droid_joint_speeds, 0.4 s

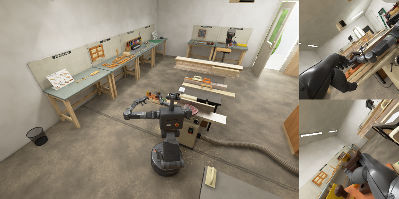R joints 68 -7 -73 43 124 41 20, 746 116 963, 67 73 11, 72 -68 12, 0, tips 15 50 119, 22 51 125, 4 43 121, -13 47 122, -27 48 109. L joints 52 92 -49 116 -28 25 115, 460 285 1010, 42 -46 -78, -53 57 -62, 57, tips 15 -11 125, 21 -83 125, 4 -83 126, -12 -84 122, -27 -85 109. Torso joints 231. Base. Camera -1223 326 2289, 80 -4 -59, -5 -100 -1

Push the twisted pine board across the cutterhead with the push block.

[-0.19, 0.05, 0.04, 0.46, 0.07, 0.21, -0.37, 1.00, 0.000, 0.000, 0.000, 0.000, 0.000, 0.000, 0.000, 0.000, 0.000, 0.000, 0.000, 0.000, 0.000, 0.000, 0.000, 0.00, 0.00, 0.00, 0.00, 0.00, 0.00, 0.00, 0.40, 0.000, 0.000, 0.000, 0.000, 0.000, 0.000, 0.000, 0.000, 0.000, 0.000, 0.000, 0.000, 0.000, 0.000, 0.000, 0.000, -0.001, 0.000, 0.001]
